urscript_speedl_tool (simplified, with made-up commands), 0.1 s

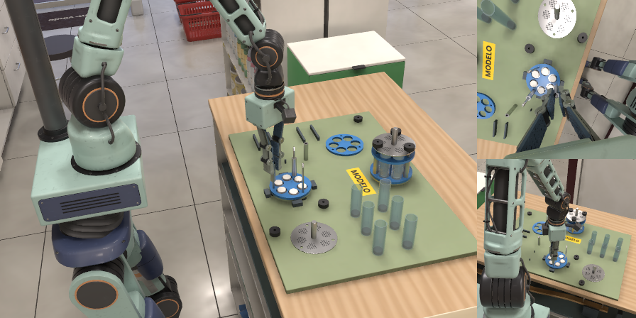R 30 731 1047, 0 100 1, -75 1 -66, 10. Base. Camera 832, -4 56 83, 100 7 0

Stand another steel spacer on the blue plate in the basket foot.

speedl(in_tool([-0.003, 0.003, 0.062, 0.00, 0.00, 0.00]), a=5)
rq_move(243)
set_base([0.000, 0.000, 0.00])
